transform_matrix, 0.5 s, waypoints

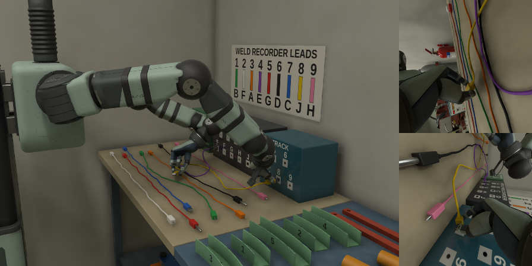R 648 -245 47, 65 0 -76, 0 100 0, 4, tips 12 27 104, 13 50 105, 6 38 54, -8 36 48. L 441 -4 28, -42 -42 -81, 71 -70 -1, 2, tips 12 -29 104, 13 -50 106, 5 -37 59, -9 -34 52. Base. Camera -28 -1122 466, 43 87 -24, 90 -44 0
right matrix: -0.762 -0.002 0.647 0.648 -0.002 1.000 0.000 -0.245 -0.647 -0.001 -0.762 0.047; gripper: 0.004; thumb: 0.012 0.027 0.104; index: 0.013 0.050 0.105; middle: 0.006 0.038 0.054; ring: -0.008 0.036 0.048
left matrix: 0.564 0.713 -0.416 0.441 0.579 -0.701 -0.416 -0.004 -0.589 -0.006 -0.808 0.028; gripper: 0.002; thumb: 0.012 -0.029 0.104; index: 0.013 -0.050 0.106; middle: 0.005 -0.037 0.059; ring: -0.009 -0.034 0.052
base: 0.000 0.000 0.000

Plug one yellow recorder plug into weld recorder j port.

right matrix: -0.763 -0.002 0.647 0.648 -0.003 1.000 0.000 -0.245 -0.647 -0.002 -0.763 0.047; gripper: 0.000; thumb: 0.013 0.034 0.102; index: 0.014 0.043 0.103; middle: 0.006 0.037 0.054
left matrix: 0.330 0.912 -0.243 0.440 0.753 -0.410 -0.515 -0.013 -0.569 -0.013 -0.822 0.037; gripper: 0.000; thumb: 0.015 -0.044 0.099; index: 0.015 -0.035 0.101; middle: 0.005 -0.037 0.054; ring: -0.009 -0.035 0.048
